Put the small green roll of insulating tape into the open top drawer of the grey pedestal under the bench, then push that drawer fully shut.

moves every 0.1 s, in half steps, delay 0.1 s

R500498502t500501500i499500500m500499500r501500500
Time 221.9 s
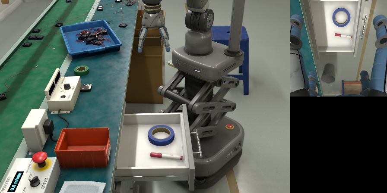C533 R502629538500600500569500428126t500427623i572500623m500572623r428500623e541571594

R495498505t500505500i495500500m500495500r505500500
R485500511498504500500
R467504520498508502500t500504500i496500500m500496500r504500500
R449510528495512503500t500503500i496500500m500496500r504500500
R431514536493520505500t500503500i496500500m500496500r504500500
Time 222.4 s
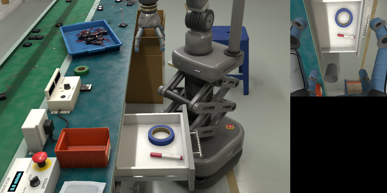C533 R497630541499600499566500425120t500433623i567500624m500567624r433500624e540571595

R417516544491528504500t500503500
R412516547491532506500t500501500i499500500m500499500r501500500
R415516545491534506500t500507502i488500502m500488502r512500502
R420516542490534508500t500501500i500500499m500500499r500500499
R422514541490534508500t500508501i488500501m500488501r512500501
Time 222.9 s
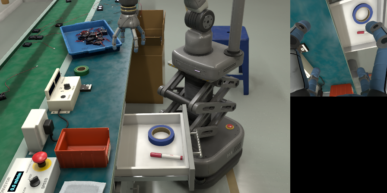C533 R475635552494599492544495410106t500439624i558500625m500558625r442500625e534572598

R424514539491534506500t500498499i505500499m500505499r495500499
R427514538491534506500t500497499i505500499m500505499r495500499
R427516538490534508500
R427516538490534508500
R425520537490534508500
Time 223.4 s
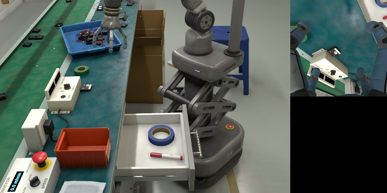C533 R455639562484598486514488402111t500437623i562500623m500562623r438500623e526575601

R421522536488534508500
R417526536489534506500
R413530537491534506500
R416532529492528507500
R428534520495522505500
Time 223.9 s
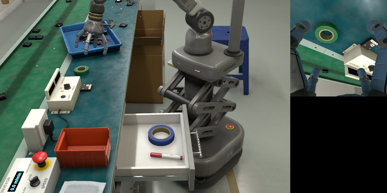C533 R432647572474595484484479404112t500437623i562500623m500562623r438500623e513583602

R449530510495514503500
R471522504497508503500
R488510499
R496502499500502502500
hold
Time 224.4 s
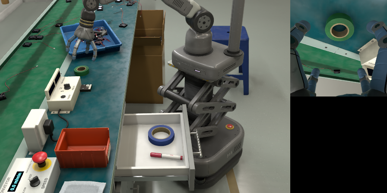C533 R422653573470594484475476406112t500437623i562500623m500562623r438500623e505592602

hold
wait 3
R503496503
hold
R502496502
hold
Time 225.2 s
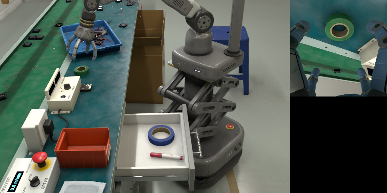C533 R422653573470594484475476406112t500437623i562500623m500562623r438500623e505591602

hold
R497504497
R491512494
R484524490
R475534484
R469542481
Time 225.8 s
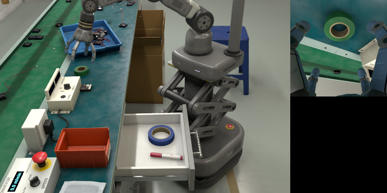C533 R420656572470594484475476406112t500437623i562500623m500562623r438500623e502595601

R469544481
R477534485
R484522490t500507500i494500500m500494500r506500500
R493512496t500513500i488500500m500488500r512500500
R498506500i488500500m500488500r512500500
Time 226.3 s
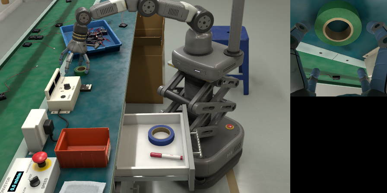C533 R413666568470594484475476406109t500439623i561500623m500561623r439500623e495609597

R500504502t500507500i488500500m500488500r512500500
R502502502t500498500i499500500m500499500r501500500
Rt500503501i485500500m500487500r513500500
Rt500516499i470500495m500472495r528500495
Rt500527496i461500490m500462489r538500489
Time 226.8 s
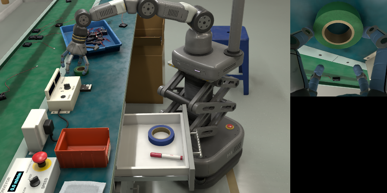C533 R413668568470594484475476406087t500447624i550500623m500547623r453500623e495610597

Ri465499491m500473491r527500491
R500490500t500530494i464499489m500485494r515500494
R502480500t500522497i473499494m500504503r496500503
R507462497t500517498i479498496m500513506r487500506
R512448492t500514499i484498498m500517506r483500506
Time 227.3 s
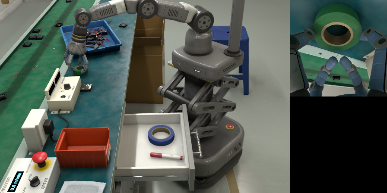C533 R413666567470594484475476406051t500448623i546500623m500513615r487500615e495610597

R524450483t500511500i487497499m500515504r485500504
R532460476t500509500i489497500m500512503r488500503
R529472480t500508500i491497500m500509502r491500502
R519484488t500507500i491498499m500506501r494500501
R509492494t500510500i486497499m500499500r501500500
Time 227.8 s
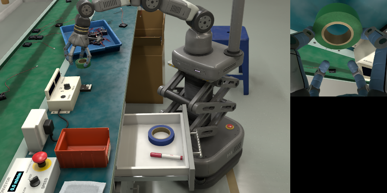C533 R418655563470594484475476406072t500448623i548500623m500533622r467500622e500602596

R504496499t500516499i480497497m500492498r508500498
Rt500519499i475497496m500487497r513500497
Rt500517499i476497496m500491497r509500497
R502498500t500512500i482496498m500501500r499500500
R509498494500498500500t500510500i486496499m500507502r493500502
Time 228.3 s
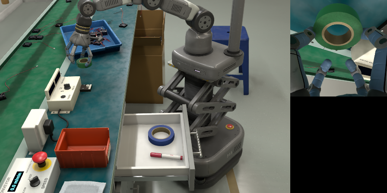C533 R419655562470594484475476406063t500449623i548500623m500525620r475500620e501600595

R521498486500496500500t500508500i489497499m500510502r490500502
R539496471500492500500t500507500i490498500m500509502r491500502
R556494457500488500500i490498500
R572494442500484500500t500511500i484497499m500498500r502500500
R582494433498480500500t500516499i478497497m500490498r510500498
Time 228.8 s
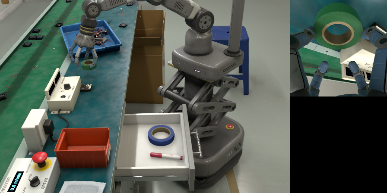C533 R427655555471594482480476405074t500448623i549500623m500536623r464500623e506594594

R586494432498476500500t500520498i472497495m500484496r516500496
R586494432500472500500t500518498i474497495m500489496r511500496
R586494432500470500500t500514499i479496497m500499500r501500500
R584494432500470498500t500511499i483496498m500508502r492500502
R584494432500470498500t500509500i487496499m500511503r489500503
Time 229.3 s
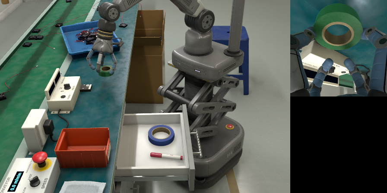C533 R449654536475594476503476403060t500449623i548500623m500523619r477500619e518585589

R586494432498468500500t500508500i489497499m500510502r490500502
R586494432498468500500t500507500i490498499m500508501r492500501
R584494432500470500500i489498499m500504500r496500500
R584496430500470500500t500511500i484497499m500497500r503500500
R582506433498470498500t500517499i478497497m500490498r510500498
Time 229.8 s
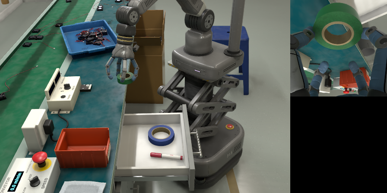C533 R472653517483594470530476408074t500448623i549500623m500536622r464500622e526582583

R566536449498472498500t500520499i474497496m500486497r514500497
R544570464500476500500t500517499i476497496m500491498r509500498
R523594480500478500500t500513499i480496497m500501500r499500500
R507604495498482500500t500510500i484497499m500507502r493500502
R500606502498488500500t500508500i487497499m500510502r490500502
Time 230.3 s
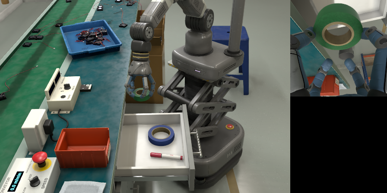C533 R487667503491594467551476418062t500449623i548500623m500524620r476500620e528588575

R499606504500494500500t500507500i489497500m500509502r491500502
R500608502t500506500i490498500m500507501r493500501
R500608502t500509500i487497499m500501500r499500500
R500606502t500514499i481497497m500494498r506500498
R500606502t500519498i474497495m500487496r513500496
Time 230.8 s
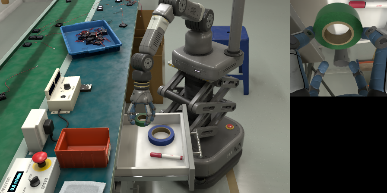C533 R487697503493594467556476421074t500448623i549500623m500535623r465500623e522601567

R500606502i473497495m500487496r513500496
R500600502t500516499i477497497m500495499r505500499
R500582502t500512500i482496498m500504502r496500502
R500562502t500510500i486496499m500509503r491500503
R500542500t500508500i489497500m500510503r490500503
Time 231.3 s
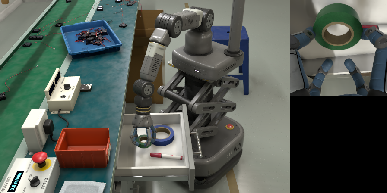C533 R487724503493594467556476421063t500449623i548500623m500525620r475500620e518621561

R502526502t500507500i490498500m500509502r491500502
R502514502i490498500
R500510502t500506500i491498500m500501500r499500500
R500506502t500502500i497499500m500498500r502500500
Rt500499500i501500500
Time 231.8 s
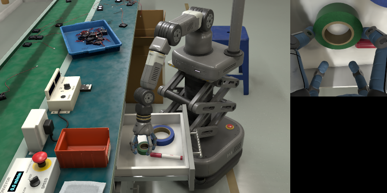C533 R487732503493594467556476421074t500448623i549500623m500536623r464500623e518628560

Rt500497500i503500500m500501500r499500500
Rt500495500i505500500m500504500r496500500
Rt500487500i514500500m500524501r476500501
Rt500489500
Rt500498500i505500500m500518500r482500500
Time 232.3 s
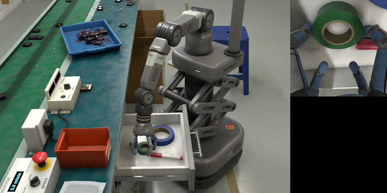C533 R487733503493594467556476421087t500441623i556500624m500541624r459500624e518628560

Rt500505500i497500500m500508499r492500499
hold
hold
R500496500
hold
R500494502
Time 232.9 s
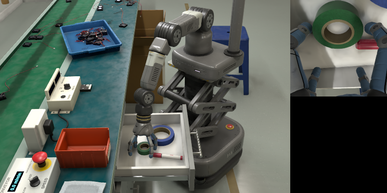C533 R487733503493594467556476421105t500441623i559500624m500559623r441500623e518628560

R500492502
hold
R502494502
hold
hold
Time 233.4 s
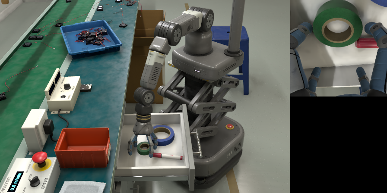C533 R487732503493594467556476421105t500441623i559500624m500559623r441500623e518627560

hold
R500486502
R500472502
R500450502
R502432502
R514414503503498505500
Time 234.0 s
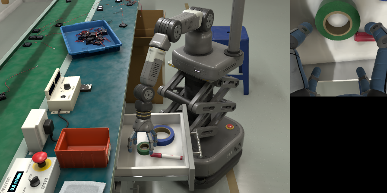C533 R487726503493594467556476421105t500441623i559500624m500559623r441500623e518622561

R530410502507498508500
R561432503510498512500
R589462505515498515500
R605482506517496518500
R609494505518496520500
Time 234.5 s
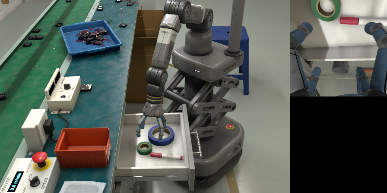C533 R499708504486595473559487421105t500441623i559500624m500559623r441500623e529604561

R609498505520496523500
R607498504520496523500
R607498506518498522500
R607500506518498522500
R607506504516496520500
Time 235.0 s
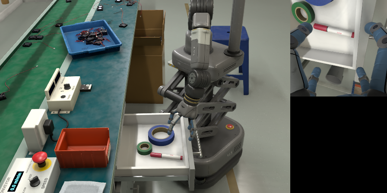C533 R528708504467594490562513423105t500441623i559500624m500559623r441500623e551602556

R604516504515496517500
R583544505512498513500
R556572504509498508500
R524580503
R500572502502500500500
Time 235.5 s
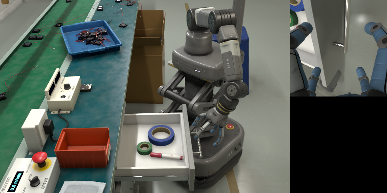C533 R552717505454589500561532428105t500441623i559500624m500559623r441500623e570617551

R492550500500500500500
R494530501
R498512502
hold
hold
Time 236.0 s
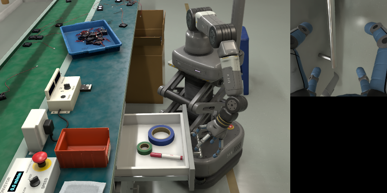C533 R551730505453588501561533428105t500441623i559500624m500559623r441500623e570628549

hold
hold
hold
R498496502
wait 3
R491498502
R481498502
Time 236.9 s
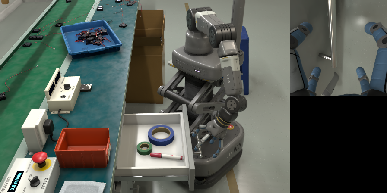C533 R551730505453588501561533428105t500441623i559500624m500559623r441500623e570627549

R473498500
R467498501
R454498503
R442498502
R430498502
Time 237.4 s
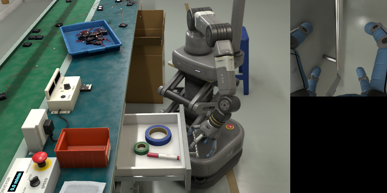C533 R543730505453588501561533428104t500442623i559500624m500559623r441500623e565627549

R420498503
R412498502
R408498501t500498500
R410496501
R409496503
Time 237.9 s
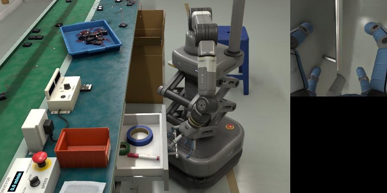C533 R522730506453588501561533428104t500441623i559500624m500559623r441500623e552626549

R409498503
R409498503
R410498501t500498499i500500499
R412496500
R422496502
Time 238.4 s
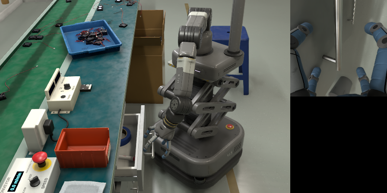C533 R497730506453588501561533428104t500441623i559500624m500559623r441500623e537629551

R434496502
R449498501
R459498500t500501501
R471498502
R479496502
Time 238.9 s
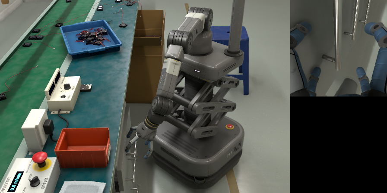C533 R481730506453588501561533428105t500440623i559500623m500559623r441500623e529635554

R485498501
R489498502
R493496503
hold
Rt500498499
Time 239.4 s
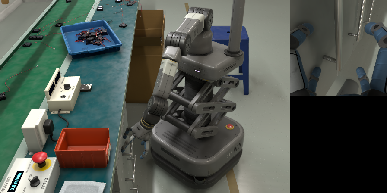C533 R477730507453588501561533428103t500442624i559500623m500559623r442500623e527637555

Rr498500499
Rt500491499i506500500m500506500r491500499
R504498501t500484500i514500501m500514500r481500499
R514496501t500483499i512500500r479500497
R530490502t500484498r479500495
R549484500t500488496r483500494
R565470502t500498499r497500499
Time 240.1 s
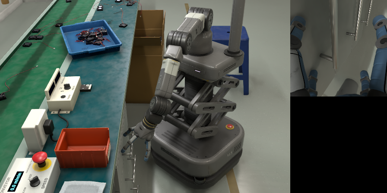C533 R480729507453588501561533428126t500427623i572500623m500573623r425500623e529634554

R569454502t500503501r507500503
R561452503t500504501r508500503
R549458502t500503501r504500501
R533468501r500500499
R518480502r498500498
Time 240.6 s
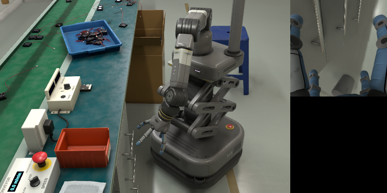C533 R496720506453588501561533428126t500427623i572500623m500573623r429500625e537620552

R508490502r497500497
Rr496500497
hold
hold
hold
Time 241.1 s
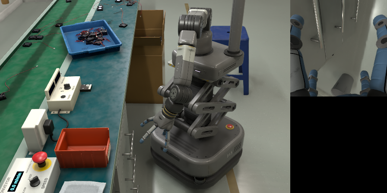C533 R499717506453588501561533428126t500427623i572500623m500573623r429500624e539618552

hold
hold
hold
hold
hold
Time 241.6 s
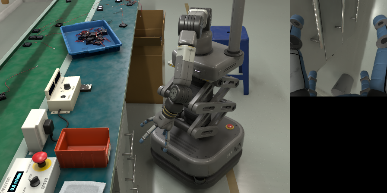C533 R499718506453588501561533428126t500427623i572500623m500573623r427500623e539618552

hold
hold
hold
hold
hold
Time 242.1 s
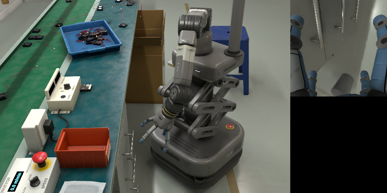C533 R499718506453588501561533428126t500427623i572500623m500573623r427500623e539618552

done
